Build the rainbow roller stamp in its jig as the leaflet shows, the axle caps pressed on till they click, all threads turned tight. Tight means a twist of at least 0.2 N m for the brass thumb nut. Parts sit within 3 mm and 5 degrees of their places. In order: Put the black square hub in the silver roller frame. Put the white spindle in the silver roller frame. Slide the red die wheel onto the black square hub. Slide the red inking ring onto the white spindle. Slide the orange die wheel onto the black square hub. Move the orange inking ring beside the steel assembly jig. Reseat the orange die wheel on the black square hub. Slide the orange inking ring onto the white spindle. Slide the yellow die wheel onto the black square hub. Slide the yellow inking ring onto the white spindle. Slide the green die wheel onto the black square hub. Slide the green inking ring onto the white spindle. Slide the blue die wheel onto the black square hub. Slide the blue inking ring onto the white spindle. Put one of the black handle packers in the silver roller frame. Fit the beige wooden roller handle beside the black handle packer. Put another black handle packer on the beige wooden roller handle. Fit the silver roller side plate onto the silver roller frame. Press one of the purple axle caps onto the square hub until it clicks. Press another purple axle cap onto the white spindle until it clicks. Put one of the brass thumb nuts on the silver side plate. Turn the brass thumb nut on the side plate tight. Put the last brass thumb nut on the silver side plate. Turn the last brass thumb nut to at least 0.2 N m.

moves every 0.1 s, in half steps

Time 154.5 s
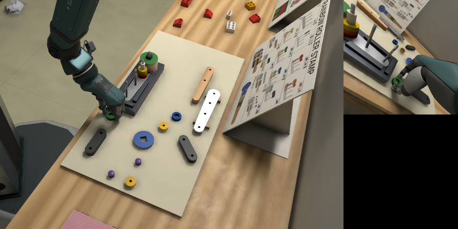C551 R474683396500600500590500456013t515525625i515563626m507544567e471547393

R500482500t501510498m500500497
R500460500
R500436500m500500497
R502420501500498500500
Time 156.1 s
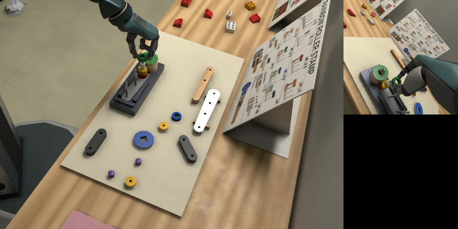C551 R493658431499600500600501497013t515525625i515563626m507545562e475517427

R501508507
R501502503501500498500
hold
hold
hold
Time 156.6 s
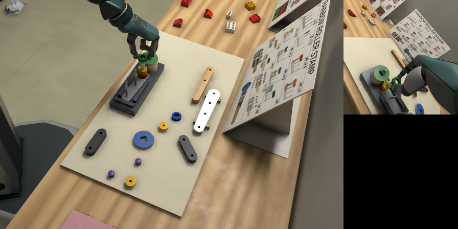C551 R493659431500600500600500497013t515525625i515563626m507545562e476519428

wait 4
R499500502
R499504504
R500506506500498500500
R501508507
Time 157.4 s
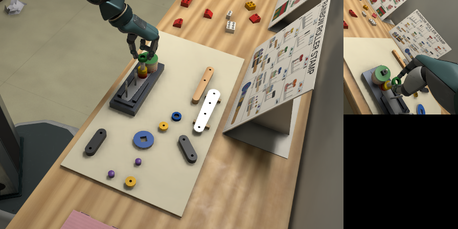C551 R493660432500600500600500498013t515525625i515563626m507545562e476520429

R500508506500498500500
R499510504
R499510502
R500510500
